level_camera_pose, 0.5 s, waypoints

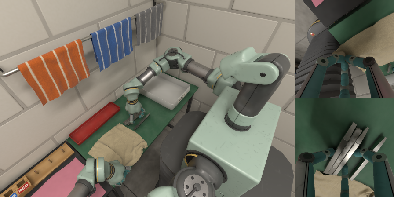R -103 792 603, 0 100 0, 74 0 -68, 49, tips 0 -36 145, 27 16 144, -27 16 144. L -131 776 266, 27 93 26, -77 4 64, 0, tips 0 9 144, 5 -3 142, -5 -3 141. Base. Camera 1625, -2 72 70, 100 3 0
R474698401500600500574500432049t500500500i500500500m500500500 L467694316527593526423504564000t500500500i500500500m500500500 B500500500

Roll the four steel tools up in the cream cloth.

R474699401500600500574501432044t500500493i502503488m497503489 L467694316527593526423504564027t500477483i473515475m526515475
